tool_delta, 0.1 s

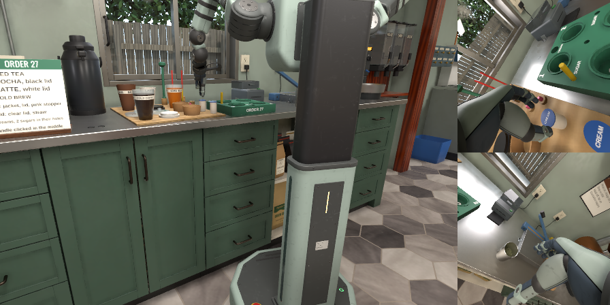R 474 -104 1456, 0 100 0, -24 0 97, 81, tips 13 -10 103, 18 89 104, 3 90 105, -11 90 102. L -126 124 1328, 0 100 1, 15 1 -99, 47, tips 12 -10 105, 20 -69 106, 5 -69 106, -8 -34 55. Base. Camera 1131, 0 30 95, 100 -1 0

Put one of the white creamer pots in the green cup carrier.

R500500500500500500500 L499500510500500500501t500500500i500500500m500500500r500500500 B500500500
